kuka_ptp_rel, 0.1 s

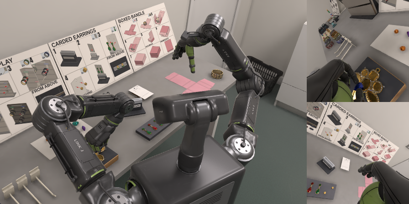R joints 109 52 -51 98 -99 115 -140, 440 -287 1173, 0 0 -100, 100 0 0, 96, tips 15 -12 123, 21 106 124, 4 106 125, -13 107 122, -28 104 102. L joints 116 13 -113 102 108 -106 172, 407 107 903, 0 0 -100, 5 -100 0, 5, tips 18 -32 107, 18 -59 109, 6 -45 63, -10 -43 56, -22 -42 51. Torso joints 305. Base. Camera -416 447 1790, 66 -47 -59, -53 -85 8

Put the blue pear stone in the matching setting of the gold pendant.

R: PTP_REL {A1 0.04, A2 -0.10, A3 -0.05, A4 -0.09, A5 -0.04, A6 0.01, A7 -0.01}
L: PTP_REL {A1 4.08, A2 -3.38, A3 -5.30, A4 -0.56, A5 6.10, A6 4.68, A7 -0.03}
L: GRIP(0.0)
